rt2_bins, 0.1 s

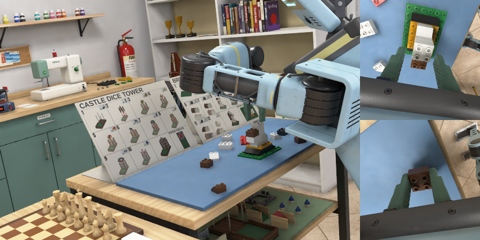R 359 -319 868, 1 0 -100, -96 28 -1, 31. L 431 15 959, 1 0 -100, -100 5 -1, 48. Base. Camera -439 1209 1328, 70 -68 -23, -71 -69 -12

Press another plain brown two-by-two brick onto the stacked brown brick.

0 131 146 140 128 128 131 255 141 140 127 129 128 103 145 128 128 128
